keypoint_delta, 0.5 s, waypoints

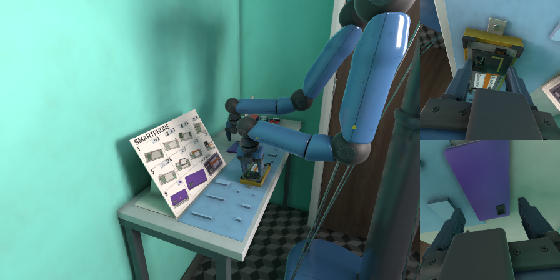R 131 483 1232, 15 94 31, -90 0 45, 91. L 151 478 867, 15 94 30, -90 0 44, 57. Base. Camera 1309, -2 36 93, 100 5 0

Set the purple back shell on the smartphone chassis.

R500500500500500500500500500 L501499499509501496492501504 B500500500
